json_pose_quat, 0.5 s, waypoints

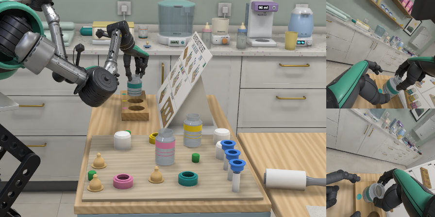R 563 -44 104, 3 -3 -100, 94 34 2, 39, tips 14 19 124, 23 73 125, 6 73 125, -10 43 56, -22 42 51. L 504 -4 89, 80 -48 -36, -51 -86 -1, 66, tips 15 -6 124, 24 -87 126, 6 -87 125, -10 -40 66, -22 -39 60. Base. Camera -542 -1703 642, 57 76 -32, 80 -59 2
{"right": {"position": [0.563, -0.044, 0.104], "rotation": [0.022, 0.575, 0.818, -0.005], "gripper": 0.039, "thumb": [0.014, 0.019, 0.124], "index": [0.023, 0.073, 0.125], "middle": [0.006, 0.073, 0.125], "ring": [-0.010, 0.043, 0.056], "little": [-0.022, 0.042, 0.051]}, "left": {"position": [0.504, -0.004, 0.089], "rotation": [0.147, 0.795, -0.221, 0.545], "gripper": 0.066, "thumb": [0.015, -0.006, 0.124], "index": [0.024, -0.087, 0.126], "middle": [0.006, -0.087, 0.125], "ring": [-0.010, -0.040, 0.066], "little": [-0.022, -0.039, 0.060]}, "base": [0.000, 0.000, 0.000]}

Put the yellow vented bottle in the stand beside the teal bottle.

{"right": {"position": [0.563, -0.043, 0.105], "gripper": 0.049, "thumb": [0.015, 0.015, 0.124], "index": [0.023, 0.079, 0.125], "middle": [0.006, 0.079, 0.125], "ring": [-0.010, 0.041, 0.065], "little": [-0.022, 0.039, 0.056]}, "left": {"position": [0.503, -0.004, 0.089], "middle": [0.006, -0.088, 0.125], "little": [-0.021, -0.039, 0.059]}}
